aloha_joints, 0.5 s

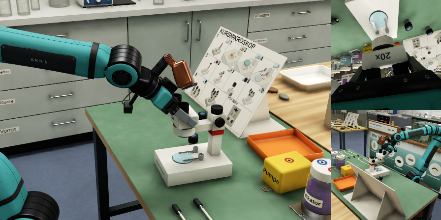R joints 45 -31 132 20 35 -27, 402 -276 184, 64 -36 -68, 49 87 0, 92. Camera -392 -940 685, 66 61 -43, 69 -73 1
[0.780, -0.545, 2.301, 0.347, 0.605, -0.467, 0.83]

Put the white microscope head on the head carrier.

[0.781, -0.545, 2.321, 0.359, 0.586, -0.483, 0.74]
